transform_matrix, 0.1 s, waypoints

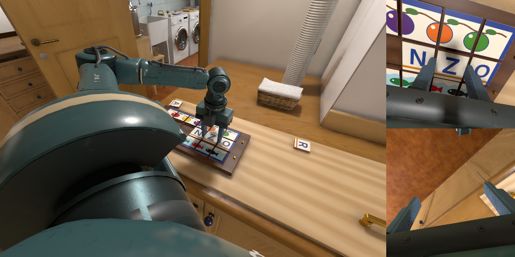R 291 -287 1223, 0 0 -100, 0 100 0, 110. L 349 417 953, 0 1 -100, 49 -87 -1, 49. Base. Head 60 41. Camera 72 73 1370, 38 65 -66, 86 -50 0
right matrix: -1.000 0.000 0.000 0.291 0.000 1.000 0.000 -0.287 0.000 0.000 -1.000 1.223; gripper: 0.110
left matrix: 0.874 0.485 -0.001 0.349 0.485 -0.874 0.008 0.417 0.003 -0.007 -1.000 0.953; gripper: 0.049
base: 0.000 0.000 0.000
head: 1.044 0.719

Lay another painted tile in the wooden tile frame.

right matrix: -1.000 0.000 0.000 0.292 0.000 1.000 0.000 -0.287 0.000 0.000 -1.000 1.223
left matrix: 0.870 0.493 -0.009 0.349 0.493 -0.870 0.002 0.417 -0.006 -0.006 -1.000 0.952; gripper: 0.059
head: 1.041 0.719
